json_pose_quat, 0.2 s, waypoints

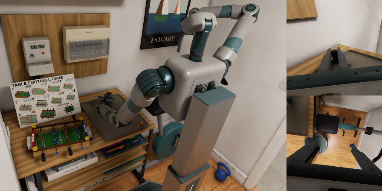R 462 -388 1376, 0 0 -100, 0 -100 0, 128. L 796 39 896, 76 -64 -11, -65 -76 0, 20. Base. Camera -569 806 1903, 65 -54 -53, -57 -81 14
{"right": {"position": [0.462, -0.388, 1.376], "rotation": [0.001, -1.000, 0.000, 0.001], "gripper": 0.128}, "left": {"position": [0.796, 0.039, 0.896], "rotation": [0.230, 0.698, -0.256, 0.628], "gripper": 0.020}, "base": [0.000, 0.000, 0.000]}

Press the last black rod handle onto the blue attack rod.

{"left": {"position": [0.795, 0.044, 0.944], "rotation": [0.225, 0.702, -0.254, 0.626], "gripper": 0.000}}
